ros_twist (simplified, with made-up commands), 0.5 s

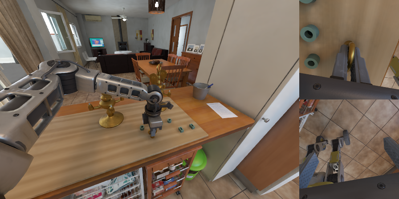R 340 -300 217, 0 0 -100, 0 -100 0, 110. L 438 133 42, 0 0 -100, -84 -55 0, 7. Base. Head 20 31. Camera 124 31 429, 80 30 -52, 35 -94 0

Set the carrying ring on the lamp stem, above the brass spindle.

right_twist: {linear: {x: 0.000, y: 0.000, z: 0.000}, angular: {x: 0.00, y: 0.00, z: 0.00}}
right_gripper: {position: 0.110}
left_twist: {linear: {x: 0.015, y: 0.063, z: 0.157}, angular: {x: 0.00, y: 0.00, z: -0.18}}
left_gripper: {position: 0.000}
cmd_vel: {linear: {x: 0.000, y: 0.000}, angular: {z: 0.000}}
head: {pan: 0.00, tilt: 0.00}
